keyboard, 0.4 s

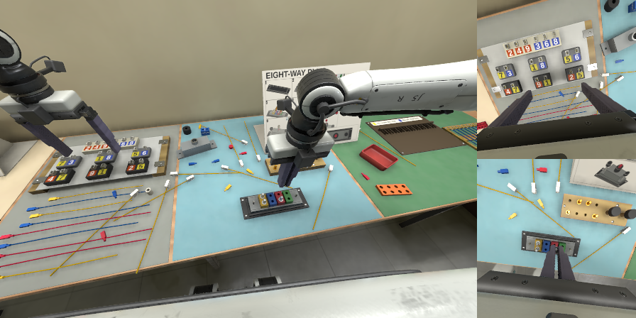R 129 386 242, 1 100 1, 98 -1 18, 7. L -432 338 322, 0 100 0, 100 0 10, 128. Base. Head -6 50. Camera 485, 0 76 65, 100 0 0

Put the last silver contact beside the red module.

R> a4 f24 s6 x7
